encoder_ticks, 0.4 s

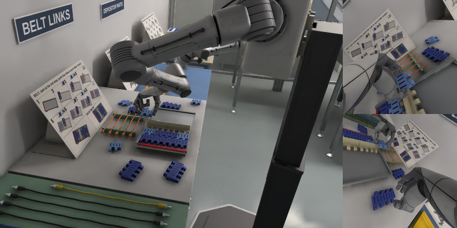R joints 20 54 -50 119 44 -48 8, 519 -207 115, 0 0 -100, 63 78 0, 29, tips 15 28 134, 26 73 135, 7 73 135, -11 43 71. L joints 62 36 -109 118 15 -89 133, 511 88 103, 5 1 -100, -96 -27 -5, 45, tips 13 -19 134, 26 -80 135, 7 -81 135, -11 -46 60. Torso joints 940. Base. Camera -55 1087 729, 36 -80 -48, -90 -44 6
2277,2667,1480,3396,2546,1497,2142,29,15,28,134,26,73,135,7,73,135,-11,43,71,2749,2457,805,3386,2219,1034,3558,45,13,-19,134,26,-80,135,7,-81,135,-11,-46,60,940,0,0,2048

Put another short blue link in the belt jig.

2276,2665,1480,3395,2544,1497,2142,29,15,28,135,26,73,135,7,73,135,-11,43,71,2738,2344,816,3329,2245,986,3572,30,13,-31,132,25,-74,134,7,-75,133,-11,-46,61,941,0,0,2048
